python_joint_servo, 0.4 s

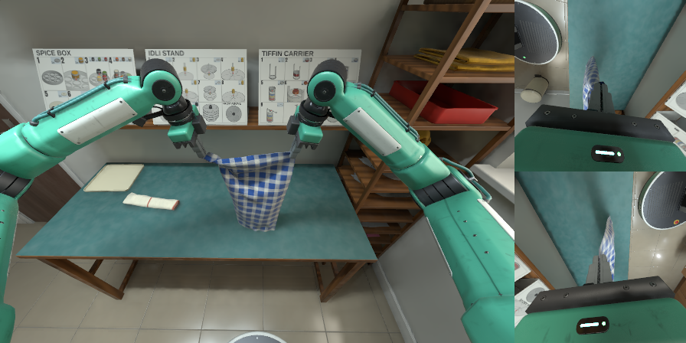R joints 75 29 -51 108 78 -111 -22, 571 -106 1238, 17 17 -97, -98 0 -18, 2. L joints 89 43 -70 109 90 -97 -25, 574 165 1239, 18 -15 -97, 98 1 18, 2. Torso joints 758. Base. Head 0 42. Camera 140 0 1556, 74 0 -67, 0 -100 0
right.servo_j([1.307, 0.506, -0.887, 1.877, 1.370, -1.937, -0.379])
right.gripper.move(0.002)
left.servo_j([1.557, 0.749, -1.214, 1.903, 1.564, -1.693, -0.431])
left.gripper.move(0.002)
torso.move(0.758)
base.move(0.000, 0.000, 0.000)
head.move(0.000, 0.733)

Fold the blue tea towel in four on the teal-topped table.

right.servo_j([1.292, 0.509, -0.895, 1.882, 1.356, -1.925, -0.383])
right.gripper.move(0.000)
left.servo_j([1.542, 0.753, -1.223, 1.909, 1.549, -1.678, -0.432])
left.gripper.move(0.000)
torso.move(0.803)
